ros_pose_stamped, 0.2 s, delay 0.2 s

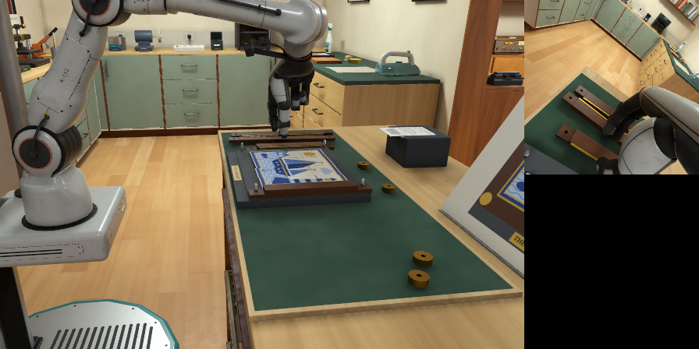R 616 48 73, 1 0 -100, 0 100 0, 39, tips 21 36 176, 33 97 178, 9 96 178, -14 57 94, -30 55 84. Base. Camera 428 -999 346, 12 93 -36, 99 -13 1
pose: {position: {x: 0.6160, y: 0.0481, z: 0.0734}, orientation: {x: 0.002, y: 1.000, z: 0.002, w: 0.007}}
gripper: {position: 0.0392}
thumb: {thumb_x: 0.0209, thumb_y: 0.0360, thumb_z: 0.1764}
index: {index_x: 0.0334, index_y: 0.0967, index_z: 0.1779}
middle: {middle_x: 0.0089, middle_y: 0.0963, middle_z: 0.1777}
ring: {ring_x: -0.0142, ring_y: 0.0574, ring_z: 0.0938}
little: {little_x: -0.0301, little_y: 0.0553, little_z: 0.0843}
base: {forward: 0.0000, left: 0.0000, turn_left: 0.000}

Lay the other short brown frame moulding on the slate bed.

pose: {position: {x: 0.6146, y: 0.0480, z: 0.0373}, orientation: {x: -0.005, y: 1.000, z: 0.001, w: 0.005}}
gripper: {position: 0.0393}
thumb: {thumb_x: 0.0211, thumb_y: 0.0358, thumb_z: 0.1764}
index: {index_x: 0.0333, index_y: 0.0966, index_z: 0.1779}
middle: {middle_x: 0.0089, middle_y: 0.0964, middle_z: 0.1777}
ring: {ring_x: -0.0143, ring_y: 0.0574, ring_z: 0.0933}
little: {little_x: -0.0297, little_y: 0.0553, little_z: 0.0843}
base: {forward: 0.0000, left: 0.0001, turn_left: 0.000}
